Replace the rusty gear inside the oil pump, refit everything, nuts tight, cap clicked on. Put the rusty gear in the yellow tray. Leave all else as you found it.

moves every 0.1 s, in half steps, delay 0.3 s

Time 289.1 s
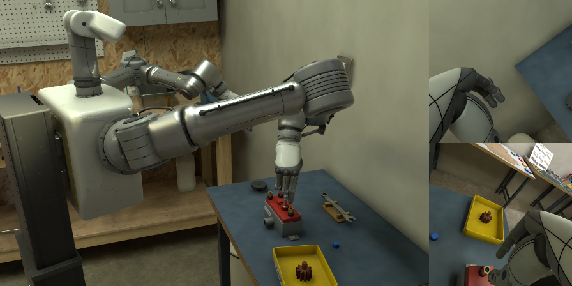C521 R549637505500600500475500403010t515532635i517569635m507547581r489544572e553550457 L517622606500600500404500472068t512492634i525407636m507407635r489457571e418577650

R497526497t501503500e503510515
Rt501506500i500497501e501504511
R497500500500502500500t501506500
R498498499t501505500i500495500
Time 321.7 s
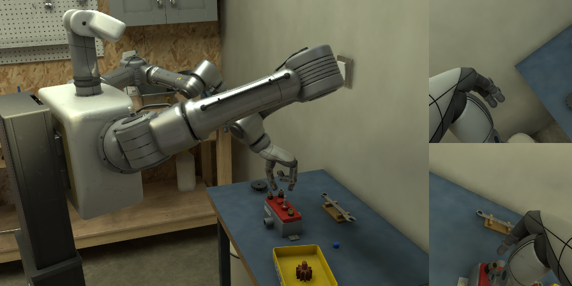C521 R546643531500600500600500494014t516532634i517577637m507547580r489543571e551544469 L517622606500600500404500472068t512492634i525407636m507407635r489457571e418577650

Rt501503500i501494500
Rt501503500i501495500
Rt501503500i501495500
Rt500503500i500494500
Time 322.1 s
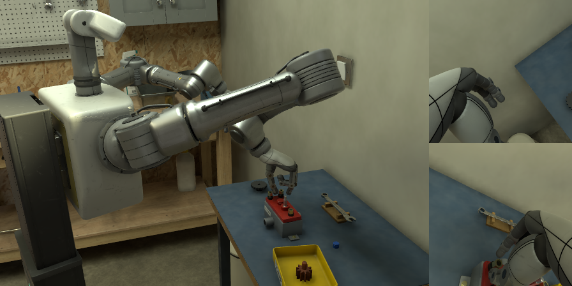C521 R546646531500600500600500494008t516535634i517571637m507548580r489543571e552546470 L517622606500600500404500472068t512492634i525407636m507407635r489457571e418577650

Rt500499500i500493499
Rt500501499i500495498
Rt501507498i501491496m500499498r500500498
Rt503514496i503485494m500500496r500500497
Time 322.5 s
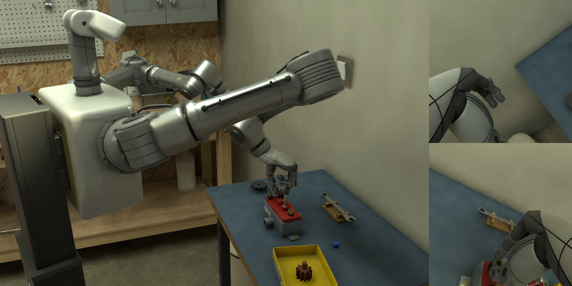C521 R546646531500600500600500494003t516536634i518564637m507548580r489543571e552546470 L517622606500600500404500472068t512492634i525407636m507407635r489457571e418577650

R498498499500510500500t503517495i503482493r500500497
R498498499500550500500m500500497r500500497
R498498499500590500500i502482493m500500497r500500497
R498498499500610500500m500500497r500500497
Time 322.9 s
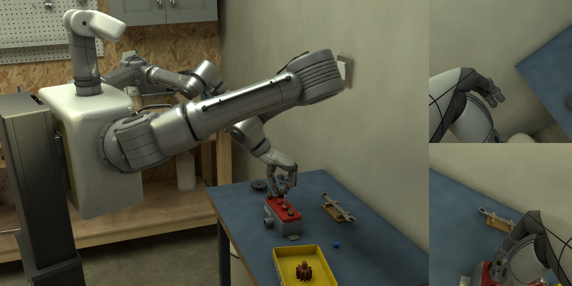C521 R546646531500600500600500493001t516538634i519562636m507547577r489543569e552546470 L517622606500600500404500472068t512492634i525407636m507407635r489457571e418577650

R497498500500616500500m500500497r500501497
R498498499500616500500m500500497r500501497
R500498500500616500500m500500497r500501497
R500498500500616500500e505542510
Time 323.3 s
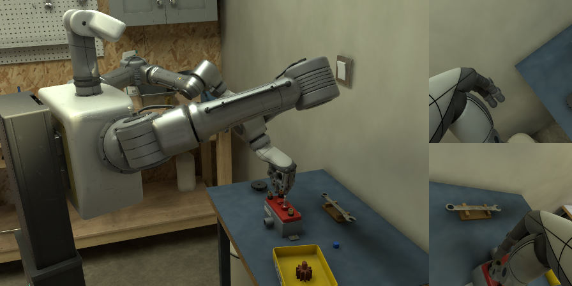C521 R546646531500600500570500428000t516538634i520561636m507547573r489544565e552554481 L517622606500600500404500472068t512492634i525407636m507407635r489457571e418577650

R500498500502616501500t502516494i500481493m500500497r500501498
R501498498502614501500
R500498497502614501500
R498498499502616501500t502515495m500501499r500501499
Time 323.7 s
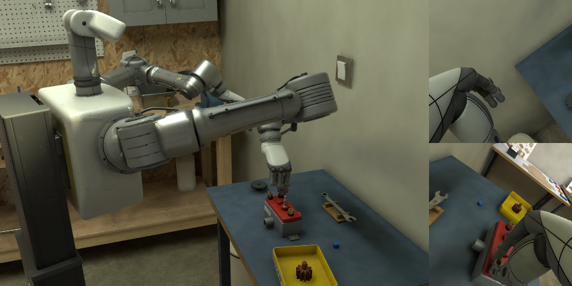C521 R546646531501600500494500400000t517538634i519562636m507548570r489545562e553562482 L517622606500600500404500472068t512492634i525407636m507407635r489457571e418577650

R498498499502616501500e512524439
R500498497503616500500
R501498498503616500500
R501498498502614501500
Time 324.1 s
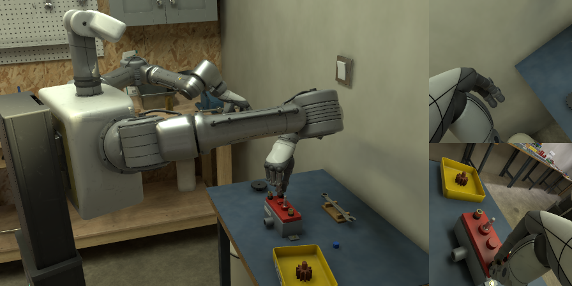C521 R546646531500600500423500436001t516538634i517561636m507548568r489546560e556569472 L517622606500600500404500472068t512492634i525407636m507407635r489457571e418577650

R501498498502614501500
R501498498503616500500
R500498497503616500500
R500498497503616500500e481474405
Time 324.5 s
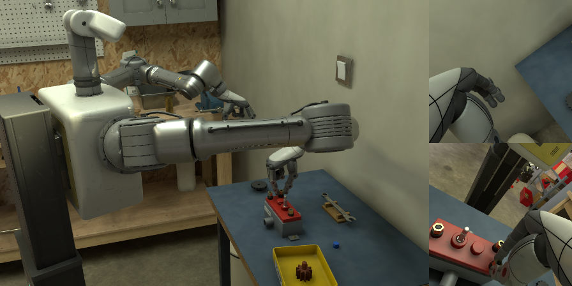C521 R546646531500600499401501512001t517538634i517562636m507548568r489546560e557570454 L517622606500600500404500472068t512492634i525407636m507407635r489457571e418577650

R500498497503606500500t501511496i502487495
R500496497504566498500t500503499i500496499
R500496497504514498500t500499500i500501500
R500498497501452498500
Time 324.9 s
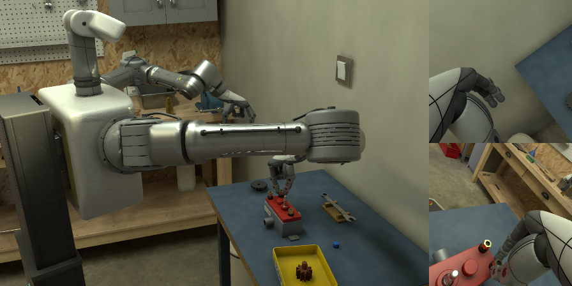C521 R546646532500600499440501580001t516538634i517562636m507548568r489546560e554565435 L517622606500600500404500472068t512492634i525407636m507407635r489457571e418577650

R498500499500406500500t500499500
R500500500500386500500t500498500i500499499
R498500499500384500500t500496500i500501499
R497498500498384499500t499494500i499506498m500500502r500499504e511506617
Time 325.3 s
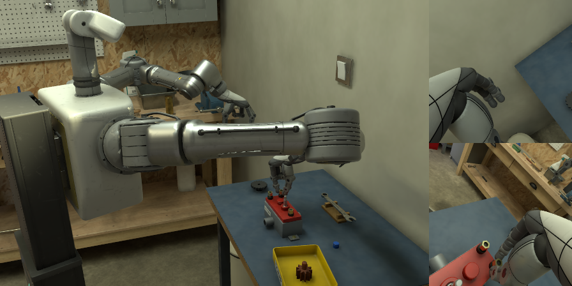C521 R546646531501600500430501572004t516537634i517565637m507549568r489546560e553566435 L517621605500600500404500472068t512492634i525407636m507407635r489457571e418577650

R497496500497382497500m500500505r500497507
R497496500497382497500t500498500i500504499m500499504r500497507
R497498497497382497500t500501500i500502500m500499507r500499506
R497500497497382497500i500501501m500500505r500500504
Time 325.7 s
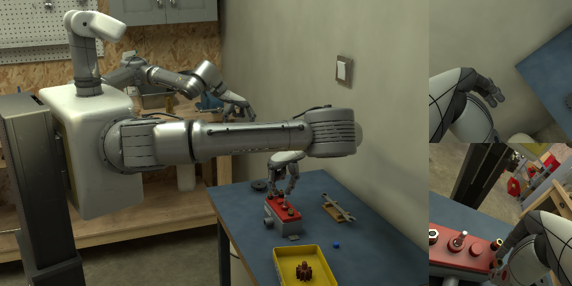C521 R546646531500600502401500486011t515531634i516569635m507548570r489545564e557570459 L517622605500600500404500472068t512492634i525407636m507407635r489457571e418577650

R498498499497384497500i500499501m500501504r500500503
R498498499497384497500m500500502e484466568
R497498500498382496500i500498500m500500502
R498498499498382496500m500500502e481440544
